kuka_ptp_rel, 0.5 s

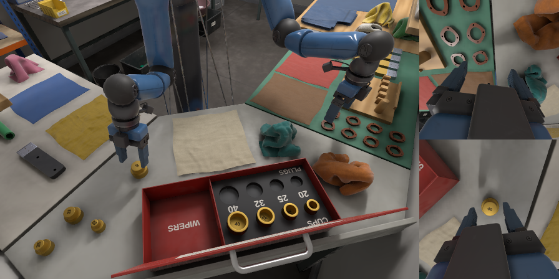R joints 47 2 123 -2 -109 7, 337 -508 73, 15 -22 -96, -83 -56 0, 61. L joints -12 39 74 0 -113 12, 630 100 106, 0 0 -100, 0 -100 0, 94. Torso joints 615. Base. Camera 782 -570 625, -50 40 -77, 64 77 -2

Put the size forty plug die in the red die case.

R: PTP_REL {A1 0.12, A2 -1.92, A3 -3.39, A4 0.34, A5 5.10, A6 0.37}
L: PTP_REL {A1 0.00, A2 0.03, A3 -0.09, A4 0.00, A5 0.04, A6 0.00}
